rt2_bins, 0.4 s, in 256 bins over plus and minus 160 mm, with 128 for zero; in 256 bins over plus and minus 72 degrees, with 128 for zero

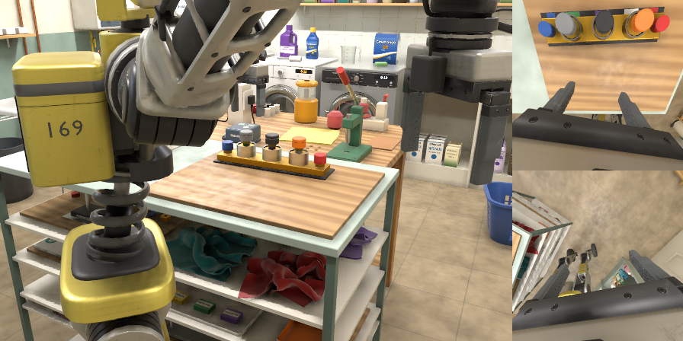R 341 -317 314, 0 0 -100, 0 -100 0, 110. L 350 437 210, 1 0 -100, 49 -87 0, 80. Base. Camera -26 -730 482, 31 89 -34, 95 -33 0

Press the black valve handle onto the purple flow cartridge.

0 128 128 128 128 128 128 0 124 125 127 128 128 128 69 128 128 128
